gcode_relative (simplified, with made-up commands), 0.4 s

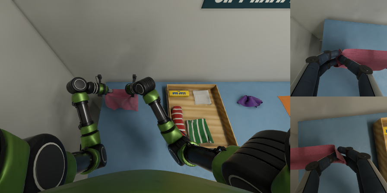R 525 68 232, 43 -1 -90, 0 -100 1, 0, tips 0 -6 143, 12 6 145, -12 5 145. L 525 253 231, 42 -2 -91, -1 -100 1, 0, tips 0 6 143, 12 -7 145, -12 -7 145. Base. Head 0 60. Camera 100 1 914, 49 0 -87, 0 -100 0

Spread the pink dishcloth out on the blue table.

T1 G91 G1 X0.6 Y0.3 Z36.6
T2 G91 G1 X0.2 Y-0.6 Z37.0
